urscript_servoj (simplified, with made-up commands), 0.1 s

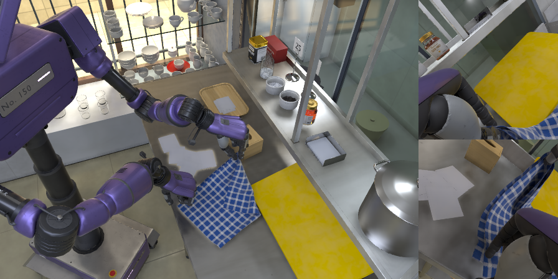R joints 76 4 -109 89 48 -52 60, 622 162 34, -10 -10 -99, 72 68 -14, 30, tips 26 43 218, 25 125 220, 9 74 128, -17 70 116, -37 68 104. L joints 28 16 -19 110 -9 -92 39, 838 376 239, 20 9 -98, -89 -40 -22, 0, tips 27 -65 218, 29 -91 220, 11 -79 109, -18 -75 98, -39 -73 89. Torso joints 669. Camera 1171 -641 1476, -29 62 -73, 91 42 -1
right: servoj([1.3349, 0.0783, -1.9110, 1.5543, 0.8451, -0.9133, 1.0445])
right: rq_move(210)
right: set_thumb([0.026, 0.043, 0.218])
right: set_index([0.025, 0.125, 0.220])
right: set_middle([0.009, 0.074, 0.128])
right: set_ring([-0.017, 0.070, 0.116])
right: set_little([-0.037, 0.068, 0.104])
left: servoj([0.4822, 0.2823, -0.3260, 1.9125, -0.1599, -1.6085, 0.6875])
left: rq_move(255)
left: set_thumb([0.027, -0.065, 0.218])
left: set_index([0.029, -0.091, 0.220])
left: set_middle([0.011, -0.079, 0.109])
left: set_ring([-0.018, -0.075, 0.098])
left: set_little([-0.039, -0.073, 0.089])
set_torso([0.669])

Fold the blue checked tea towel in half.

right: servoj([1.3336, 0.0946, -1.9182, 1.5824, 0.8651, -0.9351, 1.0376])
right: rq_move(213)
right: set_index([0.021, 0.117, 0.219])
right: set_middle([0.008, 0.076, 0.130])
right: set_ring([-0.018, 0.070, 0.116])
left: servoj([0.4846, 0.2748, -0.3231, 1.9130, -0.1486, -1.6329, 0.6813])
left: set_thumb([0.027, -0.080, 0.214])
left: set_index([0.032, -0.077, 0.216])
left: set_little([-0.038, -0.073, 0.089])
